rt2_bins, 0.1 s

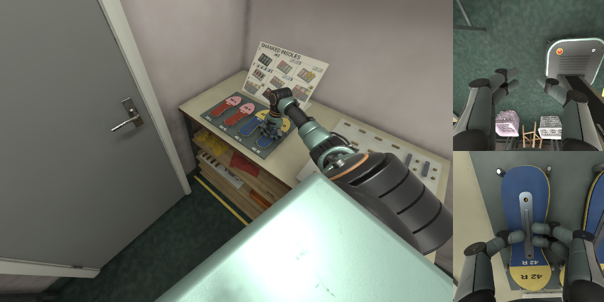R 468 -575 864, 0 0 -100, 98 19 0, 10, tips 0 -14 129, 12 13 130, -12 13 130. L 207 290 774, -3 13 -99, -11 -99 -12, 30, tips 0 24 145, 12 -23 147, -12 -23 147. Base. Head -36 52. Camera 112 -45 1512, 50 -36 -79, -59 -81 0

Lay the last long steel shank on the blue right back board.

0 128 128 128 128 128 128 242 128 128 128 128 128 128 128 128 128 128 128 128 128 128 128 194 128 128 128 128 128 128 128 128 128 128 128 128 128 128
